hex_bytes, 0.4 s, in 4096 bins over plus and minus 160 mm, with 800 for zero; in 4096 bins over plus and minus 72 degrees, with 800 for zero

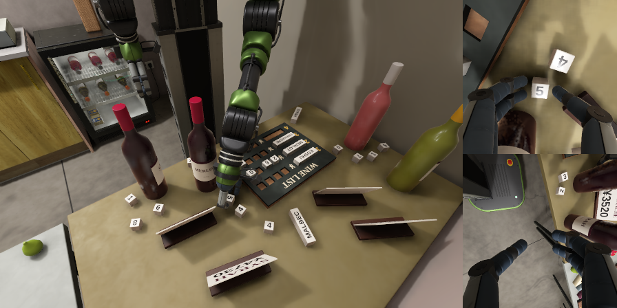R -282 344 622, 12 95 -30, 38 -32 -87, 37, tips 0 -28 146, 12 26 146, -12 26 146. L -8 543 350, 0 100 0, -38 0 -92, 36, tips 0 27 145, 12 -26 146, -12 -26 146. Base. Camera 1389, 0 72 70, 100 1 0

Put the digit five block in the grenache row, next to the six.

800800800800800800B3C8008008008008008008008008007F77FA82080180080EE6280076480480089B80180089D801800800800
